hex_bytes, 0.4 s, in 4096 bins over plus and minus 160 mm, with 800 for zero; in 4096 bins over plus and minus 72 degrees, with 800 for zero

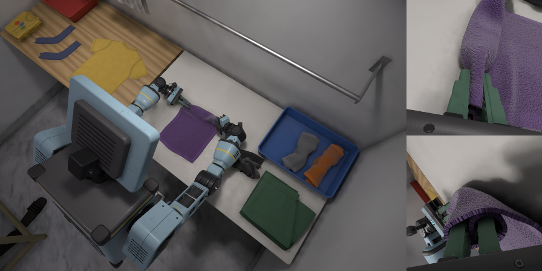R 6 1227 553, -59 51 62, 14 83 -54, 10. L -150 1246 663, 79 43 -44, -49 -1 -87, 12. Base. Camera 1267, -4 94 35, 100 5 0

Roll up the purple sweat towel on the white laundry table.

7FB7FB7D5800800800E6E800800800800800800EA5800800800
